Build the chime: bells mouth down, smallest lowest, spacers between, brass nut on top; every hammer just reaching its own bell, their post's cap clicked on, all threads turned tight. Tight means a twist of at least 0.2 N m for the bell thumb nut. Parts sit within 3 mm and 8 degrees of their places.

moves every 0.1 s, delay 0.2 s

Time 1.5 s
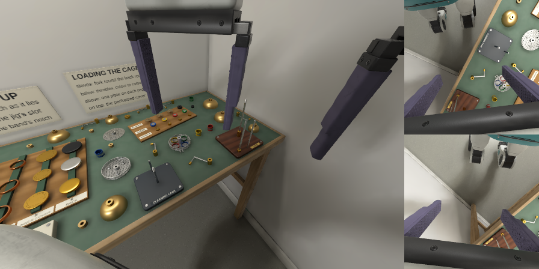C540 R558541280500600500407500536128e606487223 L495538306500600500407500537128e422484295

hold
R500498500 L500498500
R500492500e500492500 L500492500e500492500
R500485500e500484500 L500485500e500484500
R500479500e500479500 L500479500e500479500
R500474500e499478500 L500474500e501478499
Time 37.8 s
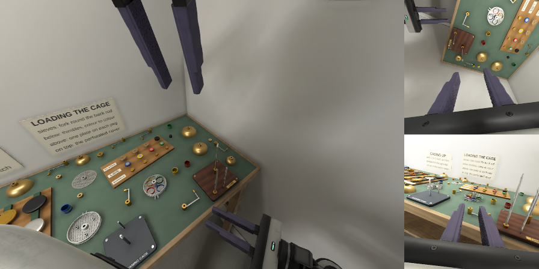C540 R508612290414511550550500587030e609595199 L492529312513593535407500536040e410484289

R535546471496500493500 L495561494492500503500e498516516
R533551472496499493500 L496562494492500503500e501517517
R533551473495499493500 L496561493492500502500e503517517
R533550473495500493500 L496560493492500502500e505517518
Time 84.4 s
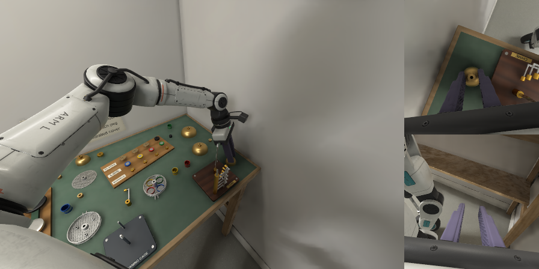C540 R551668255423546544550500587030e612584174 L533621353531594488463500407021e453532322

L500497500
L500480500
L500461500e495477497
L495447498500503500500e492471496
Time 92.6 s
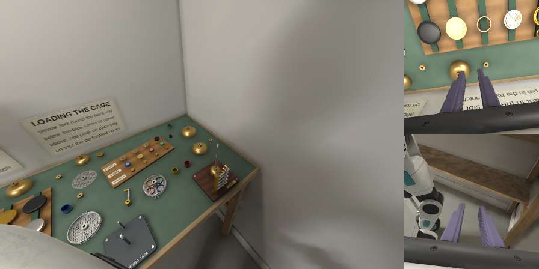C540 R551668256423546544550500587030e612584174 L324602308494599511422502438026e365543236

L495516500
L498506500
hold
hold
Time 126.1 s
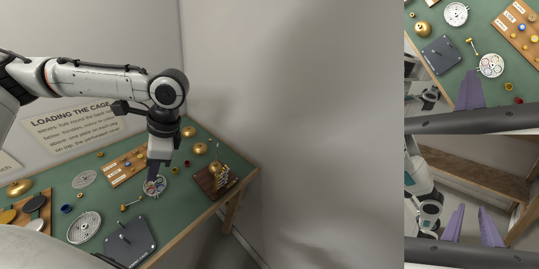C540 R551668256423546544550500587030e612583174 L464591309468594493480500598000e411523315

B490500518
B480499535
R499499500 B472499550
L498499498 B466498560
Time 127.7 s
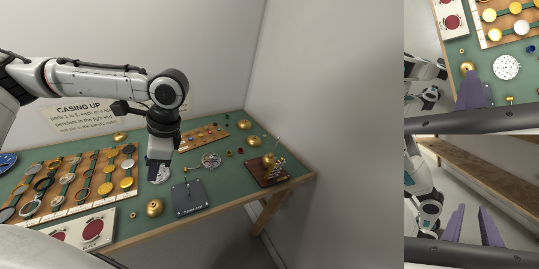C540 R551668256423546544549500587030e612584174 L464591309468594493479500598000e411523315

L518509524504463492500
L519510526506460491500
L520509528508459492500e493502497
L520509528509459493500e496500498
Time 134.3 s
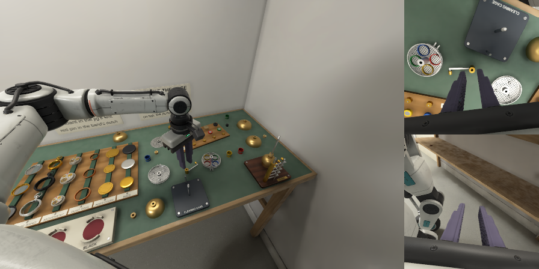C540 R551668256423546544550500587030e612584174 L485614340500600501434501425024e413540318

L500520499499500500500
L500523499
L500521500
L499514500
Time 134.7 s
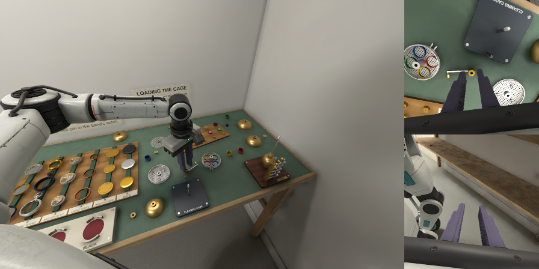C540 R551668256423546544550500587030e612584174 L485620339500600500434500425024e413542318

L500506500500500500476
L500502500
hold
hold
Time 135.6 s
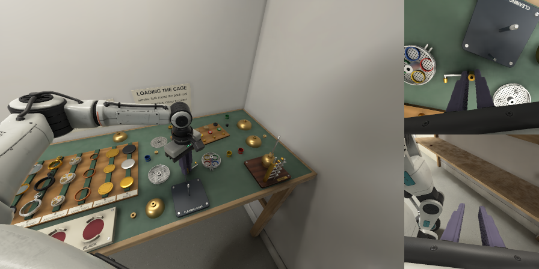C540 R551668256423546544550500587030e612584174 L485625339500600500434500425014e414545318

L510446499500501500500e508476503
L522443498500503501500e519475506
L539455496500506501500e536479510
L554469494500509500500e549484511
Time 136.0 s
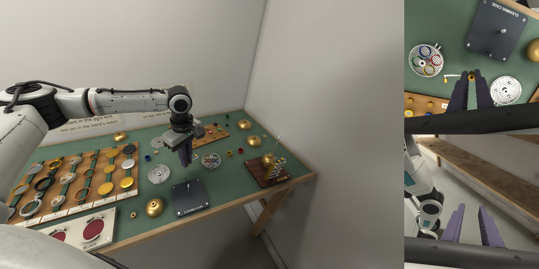C540 R551668256423546544550500587030e612584174 L487610339501600500433500425014e414538318

L562480493500510500500
L565487493500511500500
L566489493500511499500
L566489494501511499500
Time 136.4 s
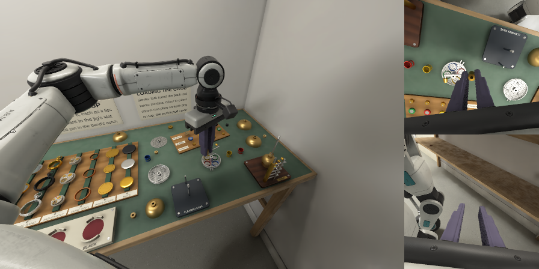C540 R551668256423546544550500587030e613583174 L508594337499600500425499434014e435530322

L566490494501510499500e565493486
L565490494501510499500e565493479
L557491495501509499500e558496475
L546493496501508499500e549499474
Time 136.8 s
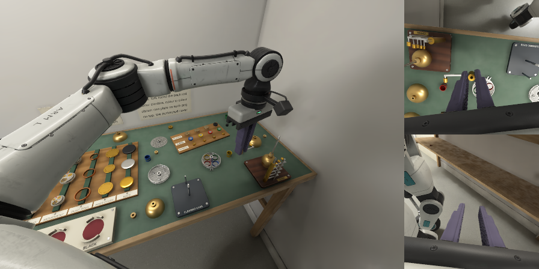C540 R551668256423546544550500587030e612583174 L540589333499600499414499448014e471528317

L530495499501505499500e534499479
L517497501501503499500
L508499502
hold
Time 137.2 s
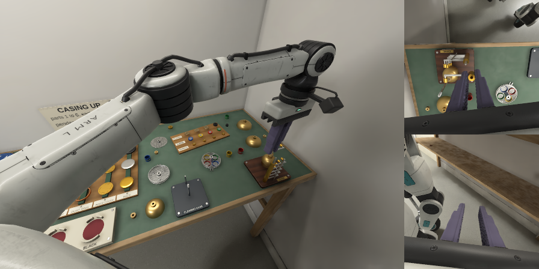C540 R551668256423546544549500587030e612584174 L556586331499600499410499457014e486527308

hold
L499500500
hold
hold
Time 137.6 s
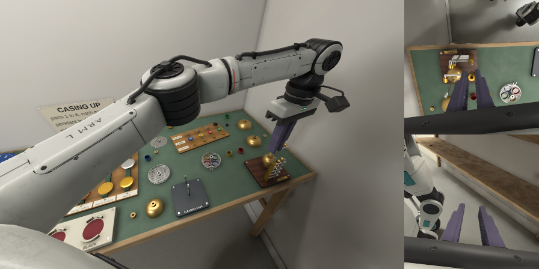C540 R551668256423546544550500587030e613583174 L559586331500600500409500458014e488527307

L504500492500498500500
L507500485500496500500
L505502487
L502504495
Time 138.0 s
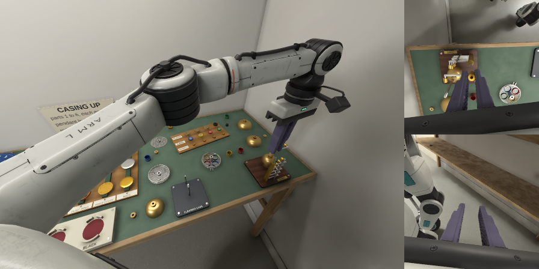C540 R551668255423546544550500587030e613583174 L560586329500600500410500456014e489527306

L500508500
L500510501
hold
L500502500
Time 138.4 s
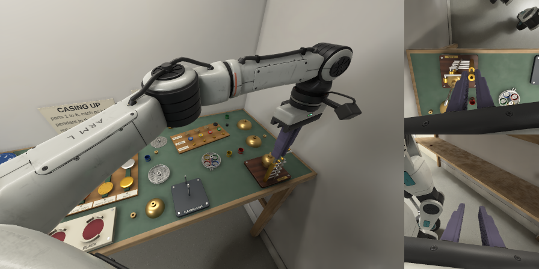C540 R551668256423546544550500587030e613583174 L560587327500600500411500455014e489528307

hold
hold
L500509500500502500500
L500517500500504500500
L500515500
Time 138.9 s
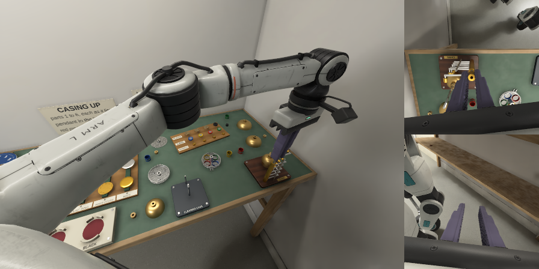C540 R551668256423546544550500587030e613583174 L560589327500600500411500455014e488529307

L500507500500501500510
hold
hold
hold
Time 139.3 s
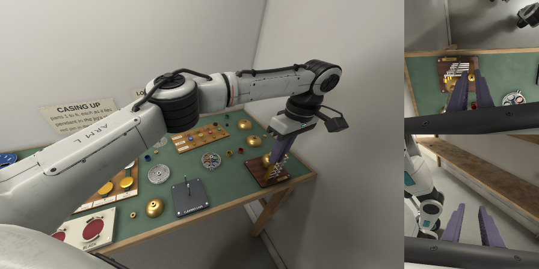C540 R551668256423546544550500587030e613583174 L560595327500600500409500458014e488532308

hold
hold
L499497500
L495482499500501500500
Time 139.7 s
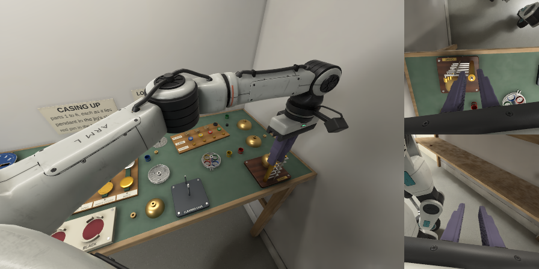C540 R551668256423546544550500587030e613583174 L560595327500600500409500458024e488532308

L488469497499502499500
L471475492497505499500e466486519
L456490489496508499500e448492526
L445499487495510498500
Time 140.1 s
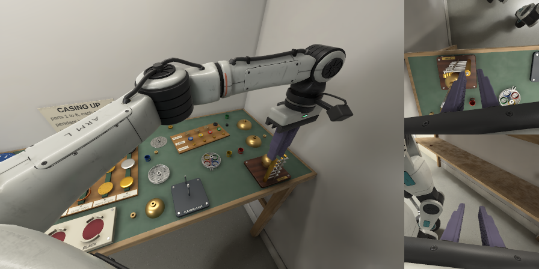C540 R551668256423546544550500587030e612583174 L556586326501600499408500461024e485528309

L441502485494511499500
L439503484493511499500
L439505484493511500503
L438504484493511500500
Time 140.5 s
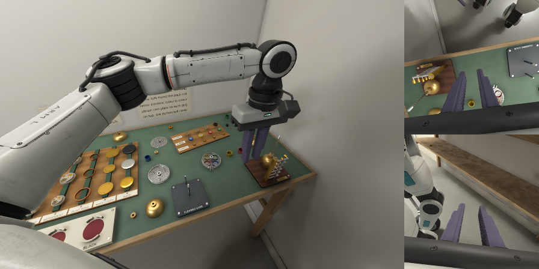C540 R551668256423546544550500587030e612584174 L533585320503600492403501475024e460528320

L438504484492511500500e443510499
L438504484492512500500e444508494
L438504484493512501500
L437504484493511501500
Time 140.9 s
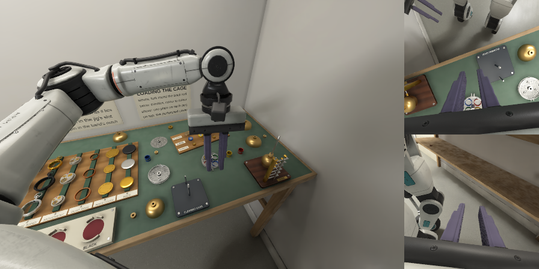C540 R551668256423546544550500587030e612584174 L503587313502598481400501493027e427534322

L437504484493511501500
L439509485493511502500
L442516486494511502500
L453531488495509502500
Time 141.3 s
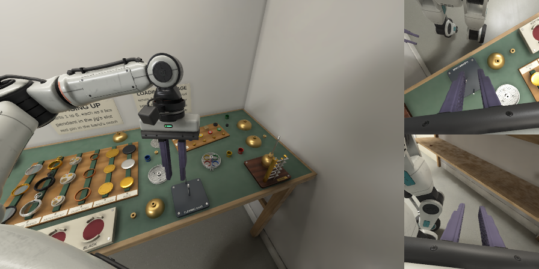C540 R551668256423546544550500587030e612584174 L476589306498596472400501509027e404538314

L468545492496506501500
L483544496497504501500
L494533498
L499519499e500501500
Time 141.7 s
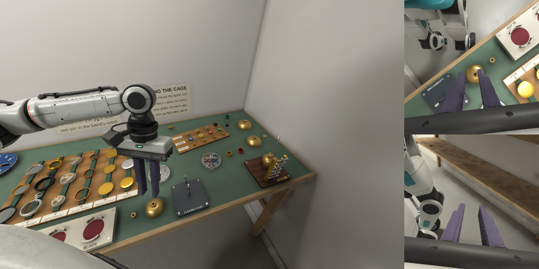C540 R551668256423546544550500587030e612584174 L461606303494594467402501519027e393545305

L500507500e499497500
L500501501
hold
hold
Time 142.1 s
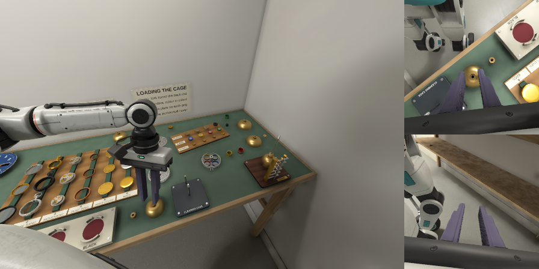C540 R551668256423546544550500587030e612583174 L461610302493594467402500520027e392545305

L500506500
L500515500
L500520501
L500519501
L500514500501500500500
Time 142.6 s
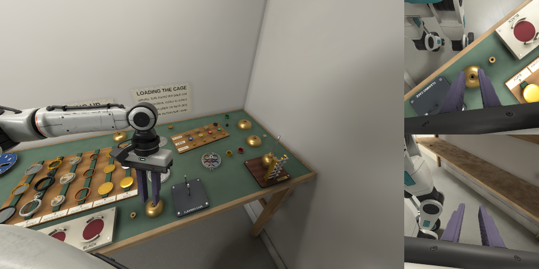C540 R551668256423546544550500587030e612583174 L460614302493594467402500520027e393546306

L500507500501500500473
L500502500
hold
hold
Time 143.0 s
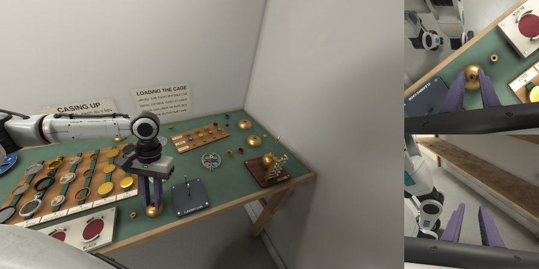C540 R551668256423546544550500587030e612583174 L460620303493594468402500520027e393548306

hold
L500487500
L500468501
L506452503500497500500
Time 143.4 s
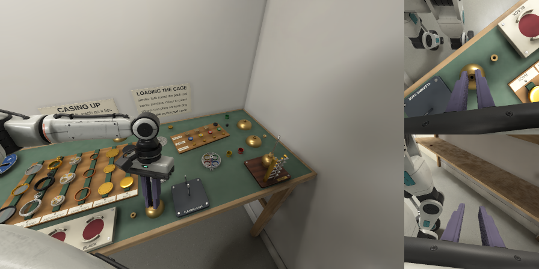C540 R551668256423546544550500587030e612583174 L460620303493594468402500520015e393548305

L514446505500492500500
L528451510500486500500
L542462516499479500500
L552474521499473500500e533489521
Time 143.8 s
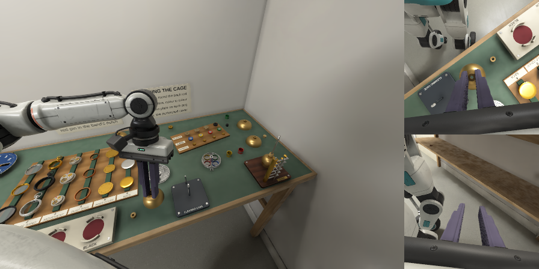C540 R551668256423546544549500587030e613584174 L463601304495595468401500514015e394543307

L557484524500470500500e534490519
L558488524501469500500e536491517
L559489525501469499500e535491514
L559489526501469499500
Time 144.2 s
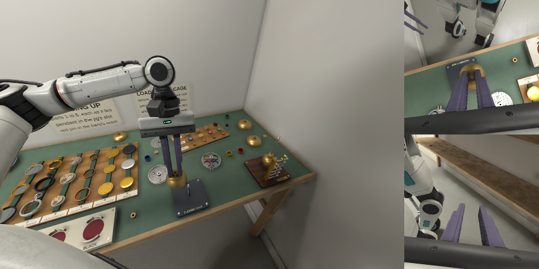C540 R551668256423546544550500587030e612584174 L488588314509594468404499471015e412537317

L559489526501469499500
L559489526501469499500
L558489527501469499500
L558490527501469499500
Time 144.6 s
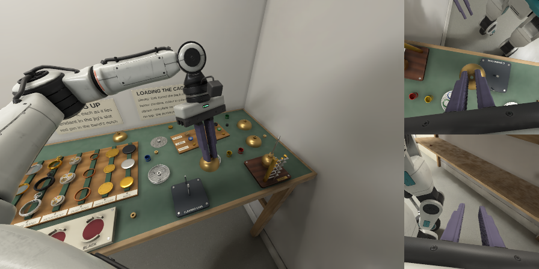C540 R551668256423546544550500587030e613583174 L510584323520594474424499436015e425534321

L558489528501469499500
L557489528501469499500e547485496
L556489527501469499500e550484492
L547491524502473500500
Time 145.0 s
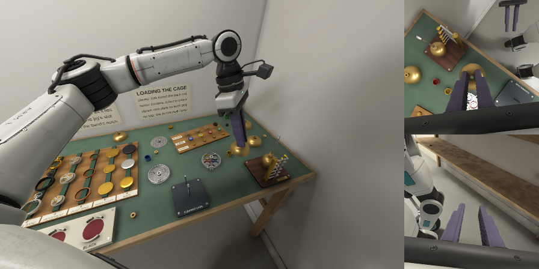C540 R551668256423546544550500587030e613583174 L535579334530594486461499408015e445529323

L536493519502480500500
L524495514502486499500
L515497509501491499500
L507499505
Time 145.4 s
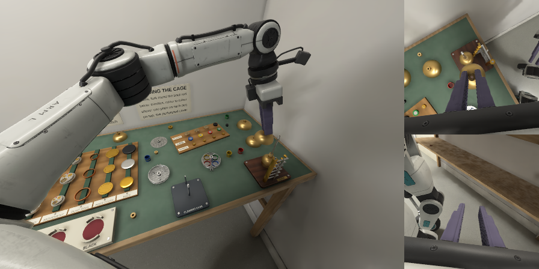C540 R551668256423546544550500587030e612584174 L556575344532595498498499400015e465524318

hold
hold
hold
L515500502
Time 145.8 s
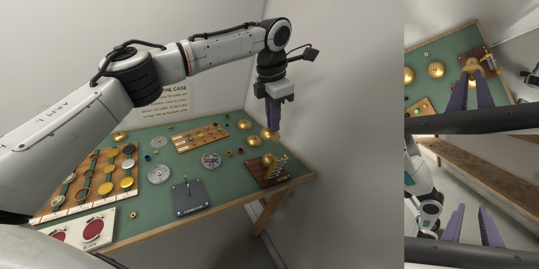C540 R551668256423546544550500587030e612584174 L560574346533594502506500400015e469524316

L528502503
L526512501501500500500
L515519501
L505516501
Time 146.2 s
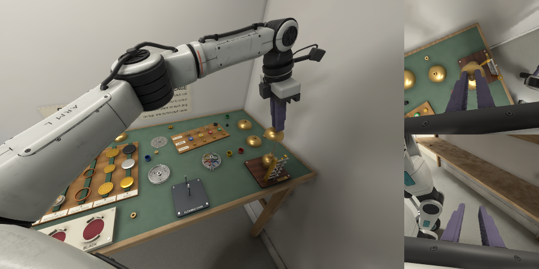C540 R551668256423546544550500587030e613584174 L566575347533594501506499400015e478524313

L502508501
L500507500
L500509500
L500507500
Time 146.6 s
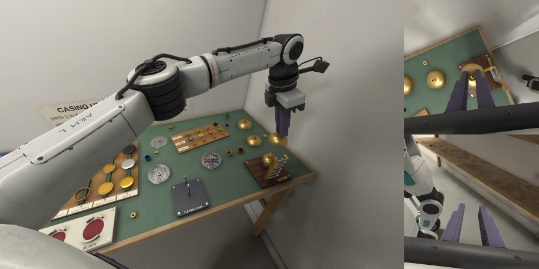C540 R551668256423546544550500587030e612584174 L570581347533594502506500400015e481528312

hold
hold
L500512500
L500526500
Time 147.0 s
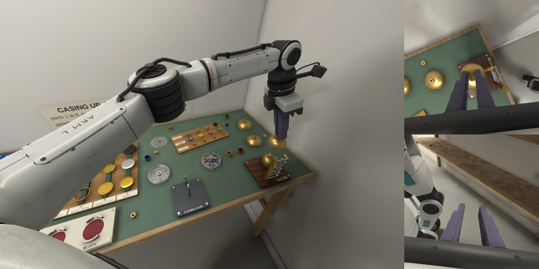C540 R551668256423546544550500587030e612584174 L570584347533594502506500400015e481529312

L500535501e496516504
L500535500e496514503
L499532500e498515503
L499527500e499515502
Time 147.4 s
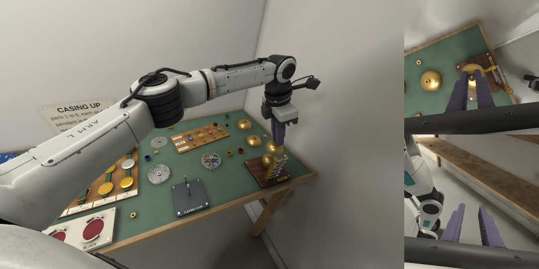C540 R551668255423546544550500587030e612584174 L570593347533594502506500400015e480534313

L500516500e500508500
L500507500500500500511e501503500
Le500502499
hold
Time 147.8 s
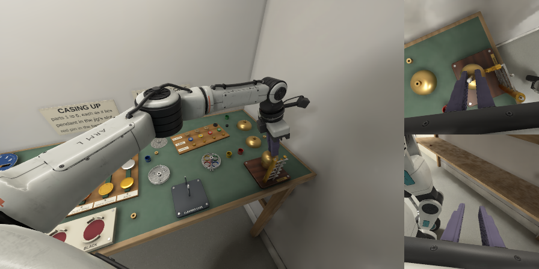C540 R551669256423546544549500587030e612584174 L570605347533594502506500400015e479540314

hold
hold
hold
L500496500
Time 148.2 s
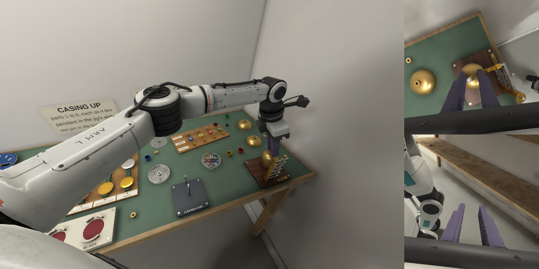C540 R551668256423546544549500587030e612584174 L570605347533594502506500400026e479539314

L500479500
L499459500
L494445498500502500500
L486443494500506499500e484469504
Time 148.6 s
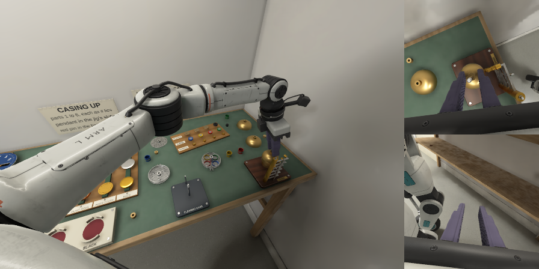C540 R551668255423546544550500587030e612584174 L570601347533594502506500400026e479538314

L470463487500513499500
L454487481499520499500
L445502477499524498500
L440509474499526498497
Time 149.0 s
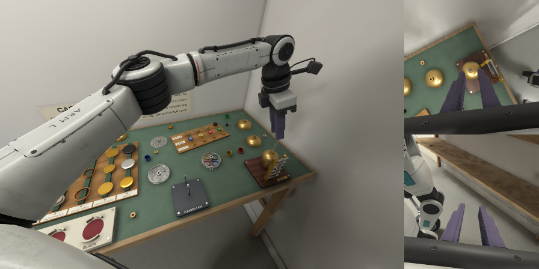C540 R551668256423545544549500587030e612583174 L563580344534594500496501400026e471527317

L438513472498527498500
L437514472497528499500e443515502
L436514472497528499500
L436513472498528499500
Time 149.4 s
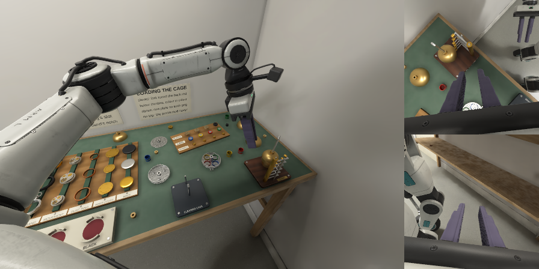C540 R551667256423546544550500587030e613583174 L538582334535593487460502408026e443532323

L435513473498528499500
L435513473497527500500
L435514473497527500500
L435514473497528500500
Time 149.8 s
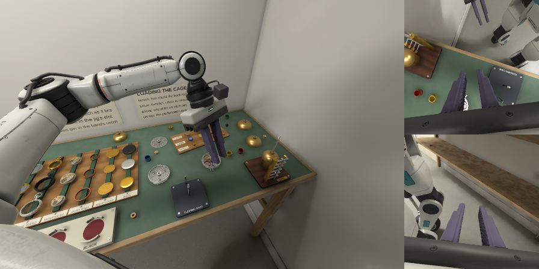C540 R551668256423546544550500587030e612584174 L507588321527591470424502435023e415540319

L434513473497528500500e462503480
L434512474497528500500e465501478
L434512474497528501500
L434513474497528501500
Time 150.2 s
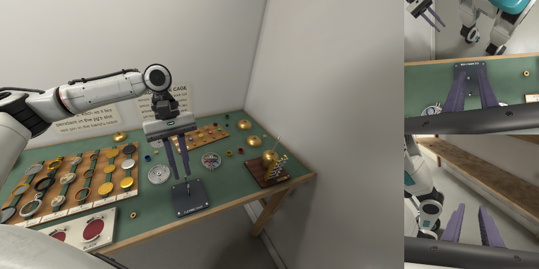C540 R551668256423546544549500587030e612584174 L482593311516590460406501466023e402542312

L439521477497525501500
L446530480497522501500
L463534486498516501500
L483531494499508501500
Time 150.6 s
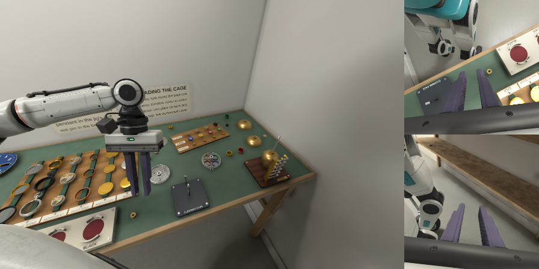C540 R551668256423546544550500587030e612584174 L455599300499589454400501505023e387543301

L496521499
L499509500
hold
hold
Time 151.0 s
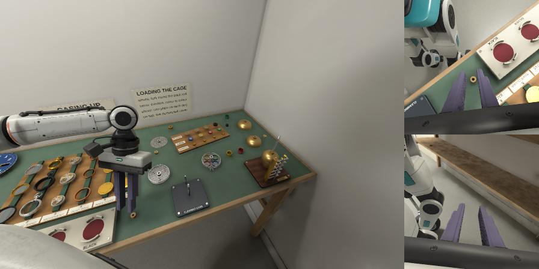C540 R551668256423546544550500587030e612584174 L445612296491588453402500520023e383546296

hold
hold
hold
L501499501
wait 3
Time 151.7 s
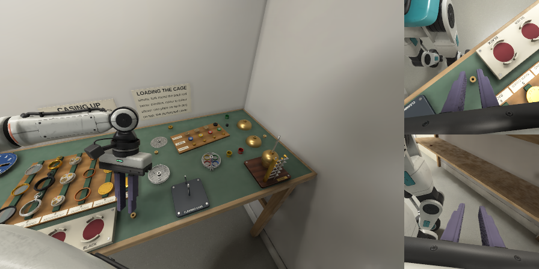C540 R551668256423546544550500587030e612584174 L445612297491588453402500520023e383546296

L500513500
L500526499
L500530499
L500526500
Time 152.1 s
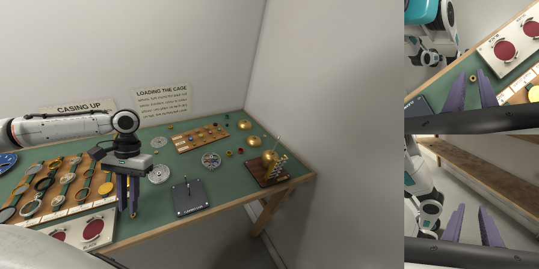C540 R551668256423546544550500587030e612584174 L445616297491588453402500520023e384547297

L500517500500500500500
L500507500500500500477
L500502500
hold
